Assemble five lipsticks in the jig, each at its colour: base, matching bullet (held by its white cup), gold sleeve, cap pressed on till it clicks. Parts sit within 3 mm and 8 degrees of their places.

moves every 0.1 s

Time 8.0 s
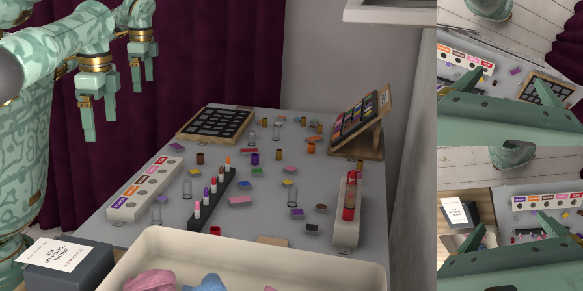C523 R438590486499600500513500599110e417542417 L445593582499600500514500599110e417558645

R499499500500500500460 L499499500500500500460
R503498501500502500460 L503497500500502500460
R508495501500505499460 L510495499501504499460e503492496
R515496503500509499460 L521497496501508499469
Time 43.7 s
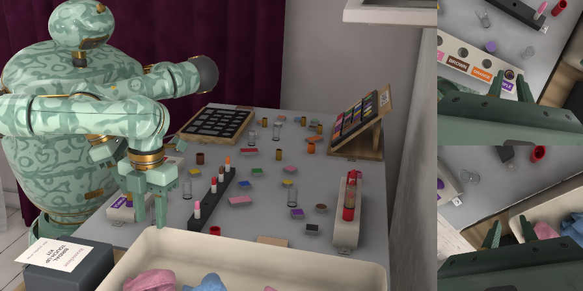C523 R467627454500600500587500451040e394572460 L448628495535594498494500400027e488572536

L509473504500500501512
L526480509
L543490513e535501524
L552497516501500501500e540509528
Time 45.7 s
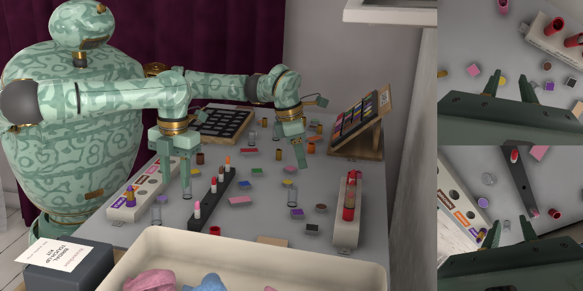C523 R476626495500600500587500450040e406569470 L556628527526596498494500400039e530598594

R508502536 L551503515500500500500
R508503536 L551503515500500500500
R508505536 L552504514500500500500
R506507530 L550505514500500500500
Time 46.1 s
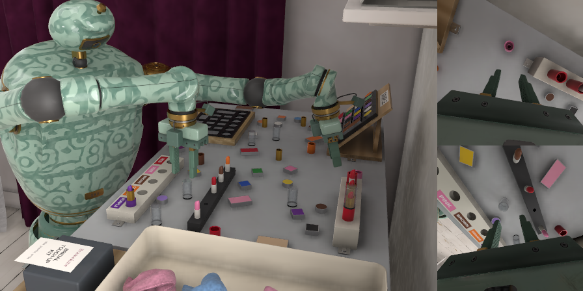C523 R480628511500600500587500451040e414570477 L579631534525597499495500400039e530601593

R505509522 L546507513500500500500
R503508512 L533508509
R500507504 L519509504
L508504501
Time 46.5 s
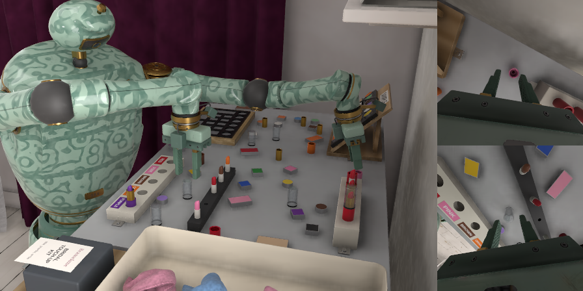C523 R481631515500600500587500451040e417572480 L592635538524597499495500400039e529601587

hold
L499499499
hold
hold
hold
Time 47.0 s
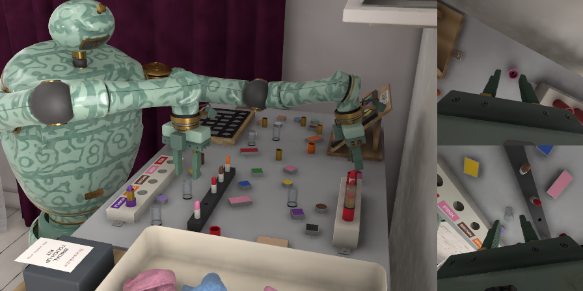C523 R481631515500600500587500451040e417572480 L592635537525597498495500400039e529601587

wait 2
L499498499
hold
L499499499
hold
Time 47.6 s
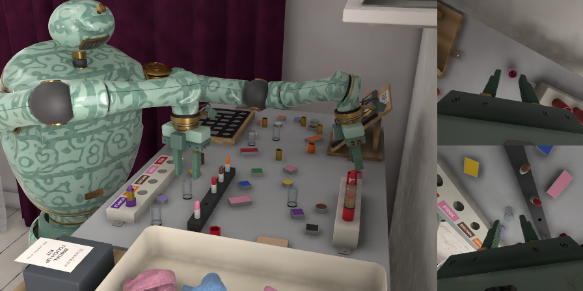C523 R481631515500600500587500451040e417572480 L592635537525597498495500400039e529601586

hold
R499503502 L500499501
R498506502
R498510502
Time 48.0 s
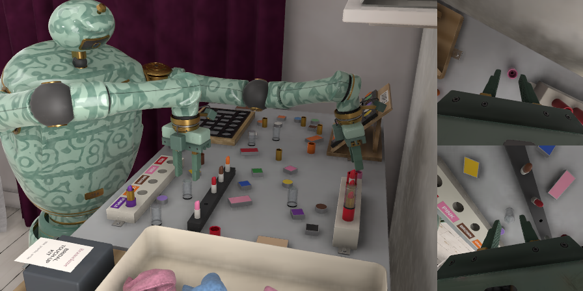C523 R480633515500600500587500451040e417573479 L592635537525597498495500400039e529601586

R498513501
R499513501
R500511500
R499507500
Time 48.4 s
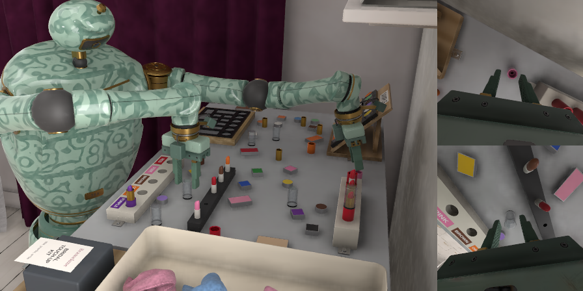C523 R480638515500600500587500450040e417577479 L592635537525597498495500400039e529601586

R499503501
hold
hold
R499500500500500500460
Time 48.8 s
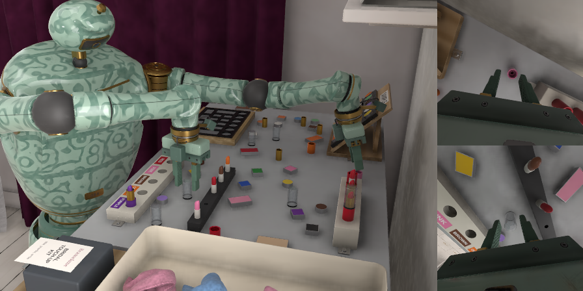C523 R480639516500600500587500451040e417577479 L592635537525597498495500400039e529601586

hold
hold
R500499500
R500498500
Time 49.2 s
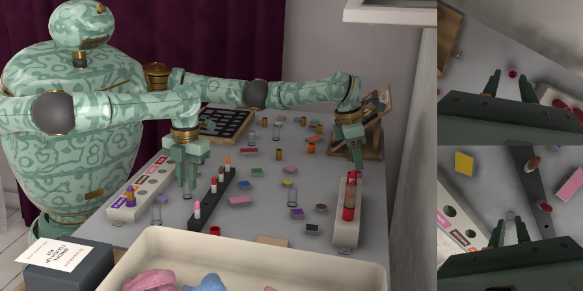C523 R480639515500600500587500450023e417577478 L592635537525597498495500400039e529601586

R499494501
R499488501
R499483500
R500482500
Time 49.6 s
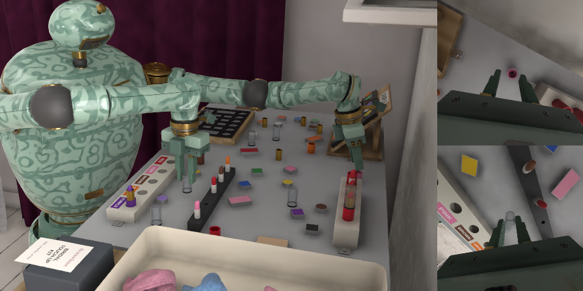C523 R480634515500600500587500451023e417574479 L592635537525597498495500400039e529601586

R500488501
R500493501
hold
R499499500
R499499500
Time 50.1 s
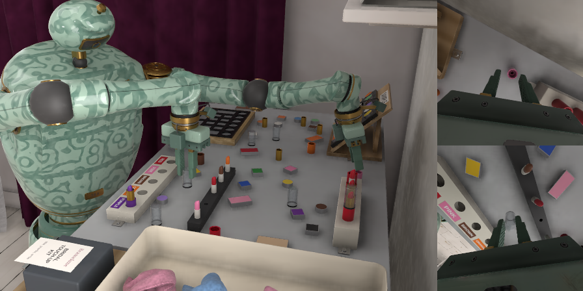C523 R480631516500600500587500451023e417572480 L592635537525597498495500400039e529601586

Re501504499
hold
hold
R497494499 L500500499
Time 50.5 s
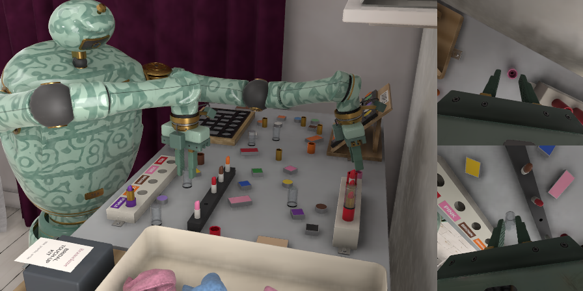C523 R480631515500600500587500451023e417573479 L592635537525597498495500400039e529601586

R492489496 L500500497
R482484490
R473480484
R467479480
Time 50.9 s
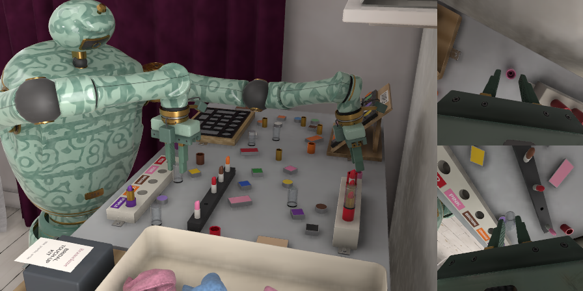C523 R473625511501600500587499451023e410569474 L592635536525597498495500400039e529601585

R464481478
R463482477
R463484477
R464489478
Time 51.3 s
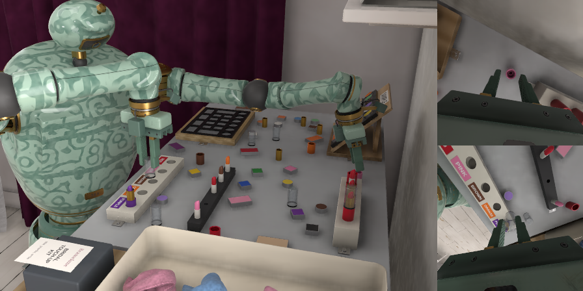C523 R458617501501600500587499451023e394564464 L592635536525597498495500400039e529601585

R468495481
R480502488
R492507496
R498506499
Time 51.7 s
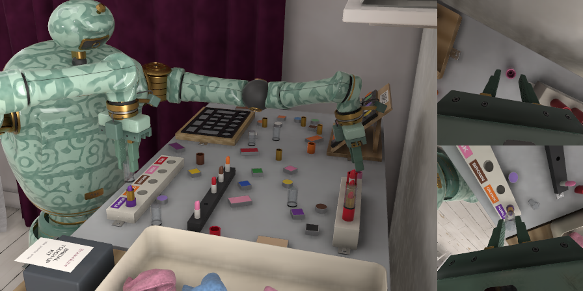C523 R449618495500600500587500451023e385564459 L592635536525597498495500400039e529601585

hold
hold
hold
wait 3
R499501500 L500502499
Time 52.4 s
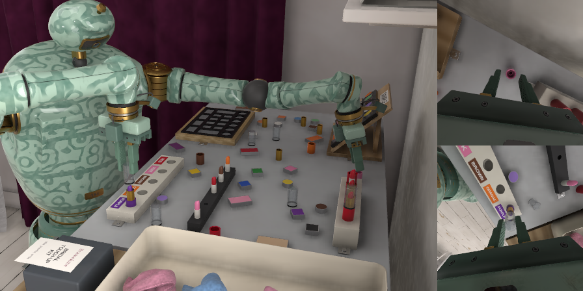C523 R449618495500600500587500451023e385565459 L592635536525597498495500400039e529601585

R500502500 L501504498
R500503500 L501507498
R500504500 L501509500
R499505501 L500509500
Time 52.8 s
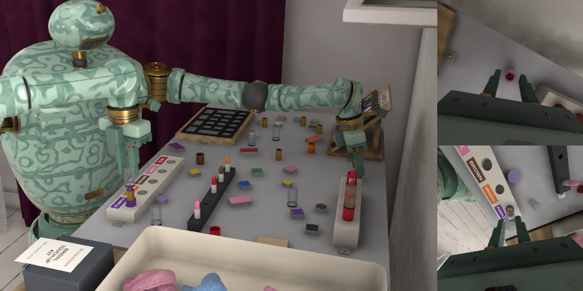C523 R449620495500600500587500451023e385565459 L593639535525597498495500400039e528602584

R499506501 L499508500
R499506500 L499505501
R499505500 L500502501500500500478
R500504501
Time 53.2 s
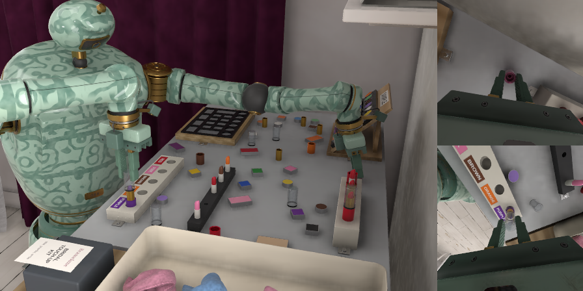C523 R449623495500600500587500451023e385567458 L593641535524597498495500400022e528603585

R500504501
hold
R499501500
hold
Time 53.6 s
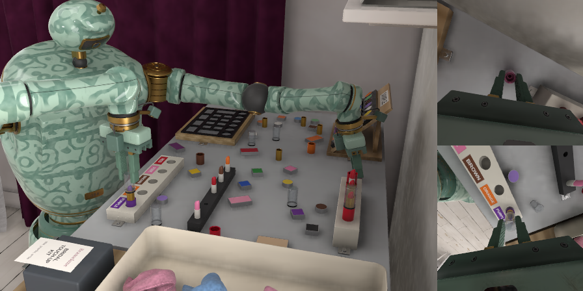C523 R449624495500600500587500451023e386568458 L593641535524597499495500400022e528603585

hold
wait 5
R499507501
R499514501 L500497501
R500516500 L500492501
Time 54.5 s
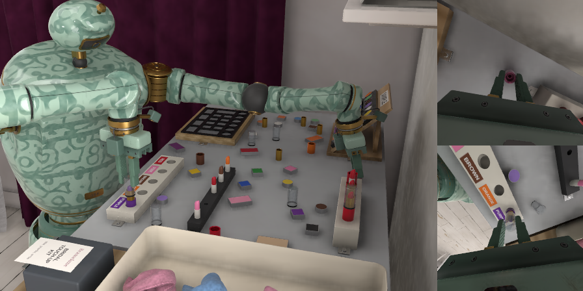C523 R448626495500600500587500450023e386570457 L593641535524597499495500400022e528603585

R500513500 L499488501
R499512501 L499485500
R499514500 L500486499
R500514500 L500489499
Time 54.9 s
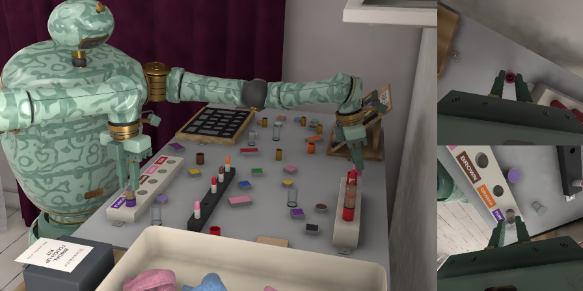C523 R449629495501600499587499450023e386571457 L592635536525597498495499400022e528600584

R500514500 L501493500
hold
hold
R499508500
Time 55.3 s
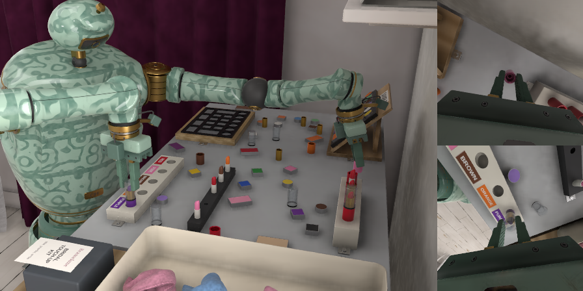C523 R449629495501600500587499450023e386571457 L592633536525597498495500400022e528599583

R499503500501500501511
R500501500
R500499500500500500500
hold
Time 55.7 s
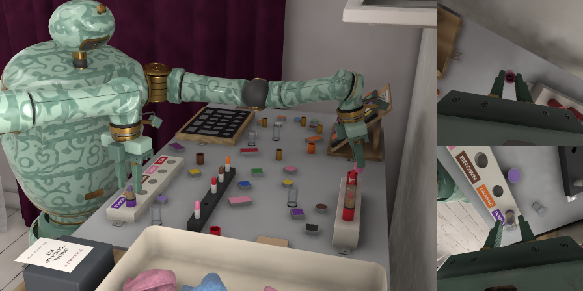C523 R449629495500600500587501450034e387571457 L593633535524597498495500400022e528599583

hold
hold
hold
hold
R499495501 L493494499
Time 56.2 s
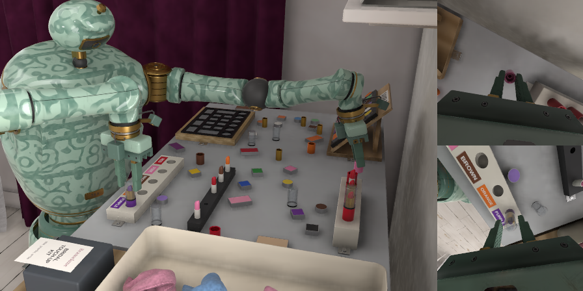C523 R449629495500600500587500450034e386570457 L593633536525597498495500400022e528599583

R499490501 L485489497
R499484501 L471487493
R500480499500500500495 L457488490
R500479490 L450490489500500501500
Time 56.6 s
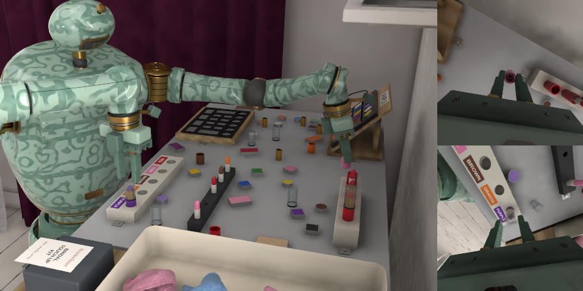C523 R449623495500600500587500450033e385567458 L584629533526597498495500400022e529601589

R500481481 L448492489
R501491472 L447493489
R502502465 L446492488
R502510463 L447493489
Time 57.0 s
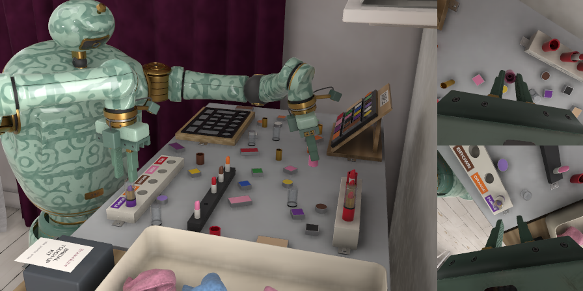C523 R449618483500600501587501450029e381565457 L558624528526597499495500400022e530598594

R502513464 L447492489
R501514468 L446492488
R501515474 L446492488
R500513484 L447494489
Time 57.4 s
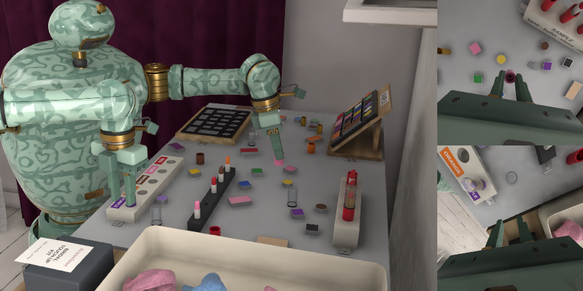C523 R450625469500600501587501450029e379569455 L535621523526597499494500400022e530591591

R500509493 L451497490499500501500
R500505498 L464501493
L478505495
L489505497
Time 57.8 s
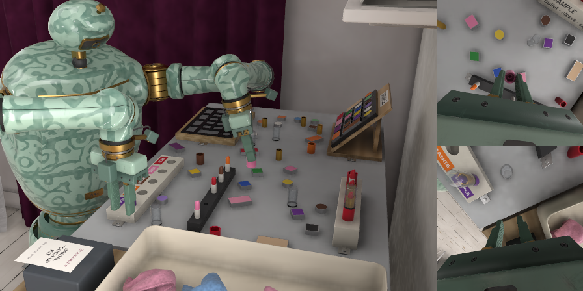C523 R450628467500600500587500450029e379571454 L519622520525597498494500400022e528587586

hold
hold
L500499501
B500500501
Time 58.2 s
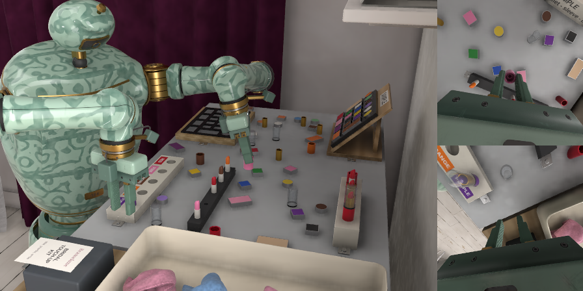C523 R451627467500600500587500450029e379570454 L518622519525597498494500400022e528587586

B497501510
B493502526
B488503542
B484504554
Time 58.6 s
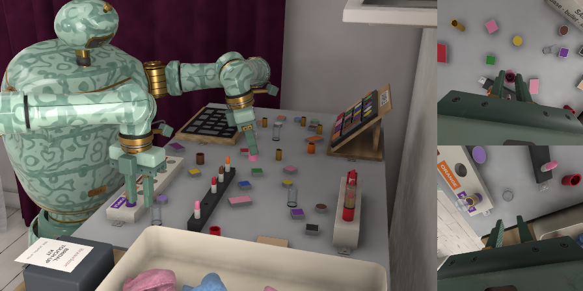C523 R460628477500600500591500459029e387570457 L523622536525597501504500400022e527587599

B482504561
B483503562
B485503555
B488503543
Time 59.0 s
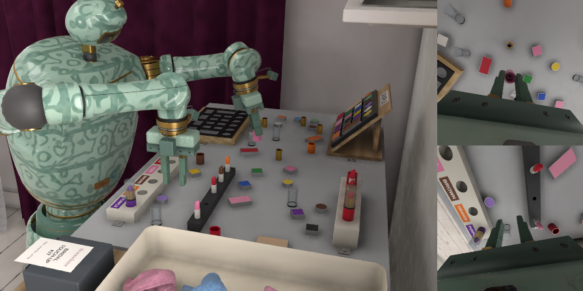C523 R476627499500600500597500475029e408570467 L527622568524597505521499402022e520587632

B492502527
hold
L499499498501500500500
hold
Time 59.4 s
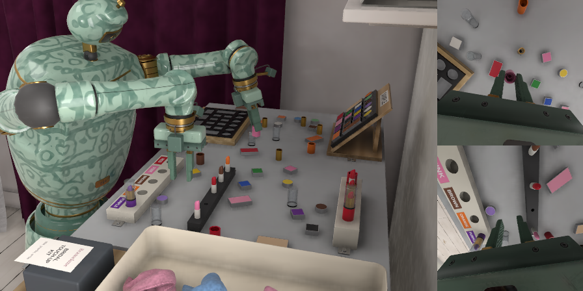C523 R478628503500600500598500478029e413570470 L527622573524597506524500403022e517587640

hold
hold
hold
hold
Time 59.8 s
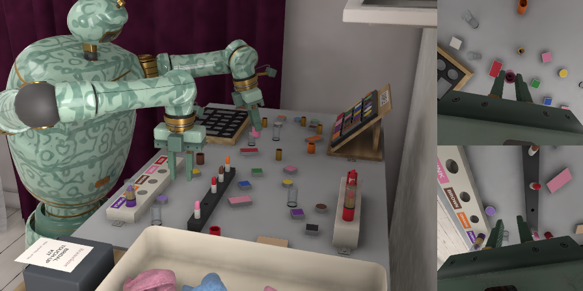C523 R478628503500600500598500478029e413570470 L527622574524597506524500403022e517587640

R500496499 L494495497
R501493497 L486492493
R503491491 L472494486
R506492485 L460498479
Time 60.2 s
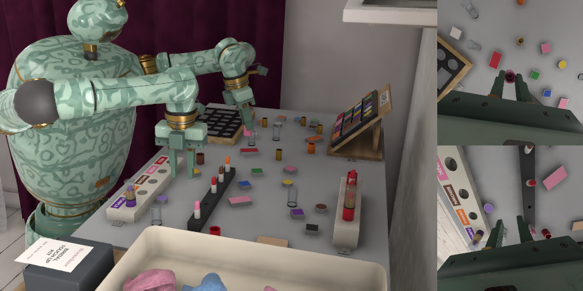C523 R479625500500600500598500478029e413569471 L518620569524597506524500403022e517583636

R510493478 L454502476
R512495473 L452505475
R512498471 L452506475
R512500473 L452506474499500500500e493493462
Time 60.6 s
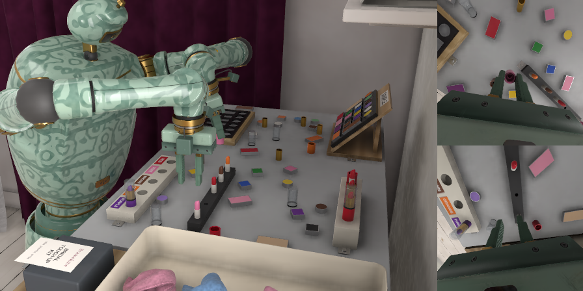C523 R485623489500600501598501478029e414569471 L498622558524597507524501403022e515576621

R510504478 L451506474e490494459
R507508485 L452505475e486494457
R503508492 L452506475
R500505498 L452507475
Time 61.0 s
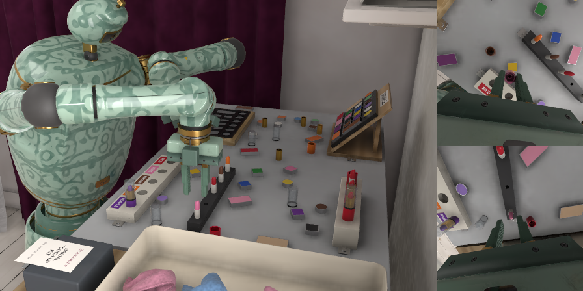C523 R488627483500600500598501479029e416571472 L477625547524597507524501403022e508573602

R499502500 L455509476
L460511478
L474512486
R500499501 L488512494
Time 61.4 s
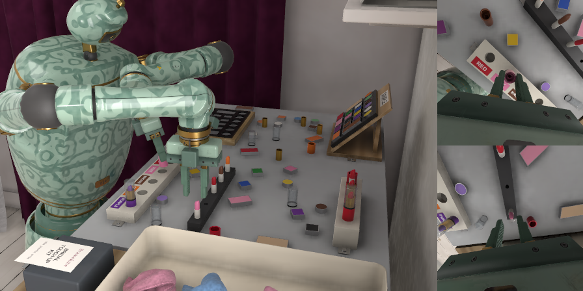C523 R487627483500600500598500478029e415571472 L462630539524597507525501403022e499573587

L496507498
hold
hold
L500499501
hold
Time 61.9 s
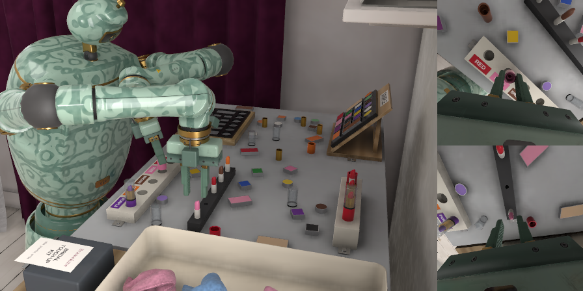C523 R488627483500600500598500478029e415571472 L462632539524597506525500403022e499574586

hold
hold
R500504500 L500500501
R501509500 L500501502
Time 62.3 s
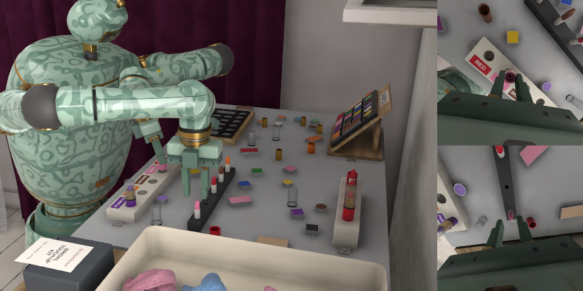C523 R488628483500600500598500478029e416572471 L462632539524597506524500403022e499574586

R501515500 L499502503
R500518500 L499502502
R500518500 L499502501
R499516500 L500502501
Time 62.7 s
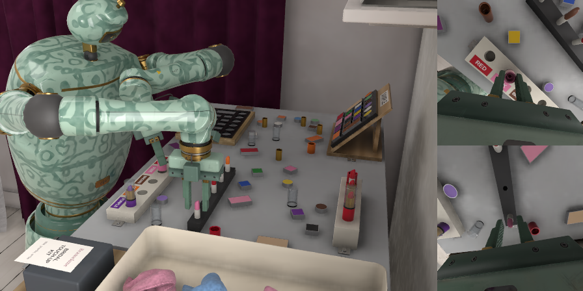C523 R488636483500600500598500478029e416576471 L462633540524597506525500403022e500575586

R499510500 L500502501
R499505501500500500481 L499503501
L499504500
L499504500
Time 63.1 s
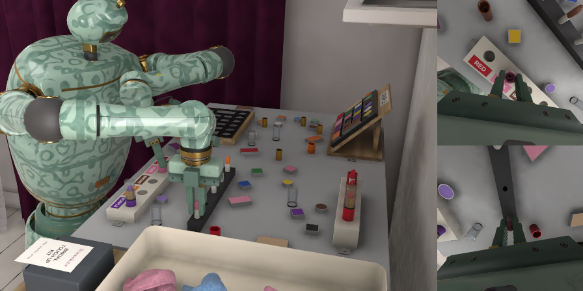C523 R488638483500600500598500478012e416578470 L462635540524597507525501403022e500576586

Le501506499
hold
hold
R500498500 L500505501
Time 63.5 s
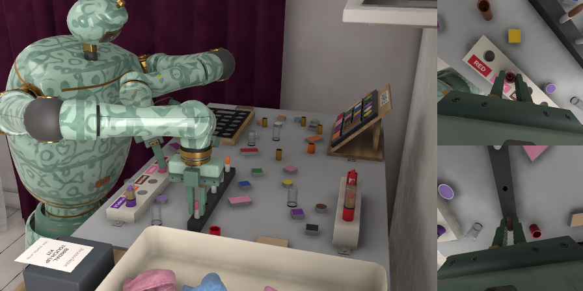C523 R488638483500600500598500478012e416578470 L462635540524597506525500403022e500578586

R500497500 L500509501
R500493500 L500507501
R499488501 L499502501500500500511
R499485501
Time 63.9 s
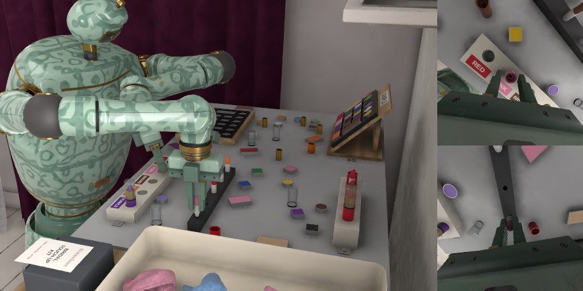C523 R488635483500600500598500478012e416576470 L462638540524597506525500403033e501580586

R500485501 L500500500
R500488500
R499492500
hold
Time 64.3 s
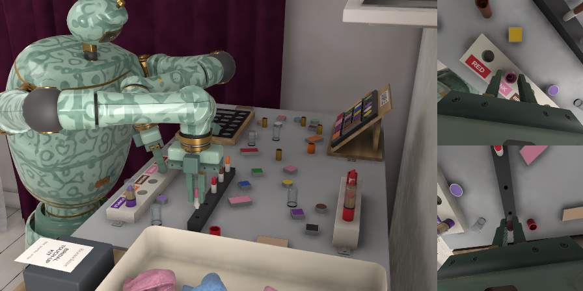C523 R488630483500600500598500478012e416573471 L462638540524597506525500403033e501580586

hold
hold
R499496502 L500491500
R498494504 L502483502500500500506
R495493509 L516482508
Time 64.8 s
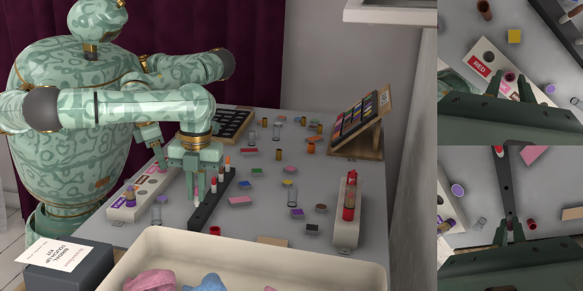C523 R488629483500600500598500479012e416573471 L462634540524597506524500403040e500577587

R493493515 L532486515499500502500
R491493522 L543492520499500503500
R489494526 L548497522500500503500e525515543
R487495528 L549498522500500503500e522519544
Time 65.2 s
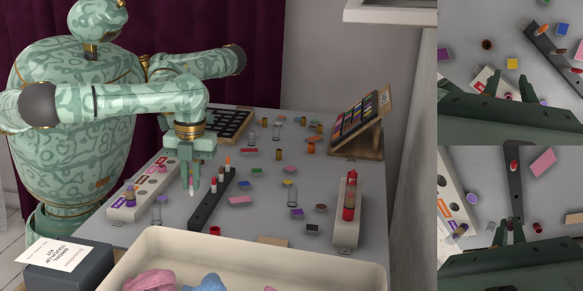C523 R484627492500600500598500478012e414570471 L480630548520598505524500403039e510579603

R486497529 L549500522500500503500
R486498529 L549500522499500502500
R487498529 L549500522499500502500
R487498529 L549500522500500503500
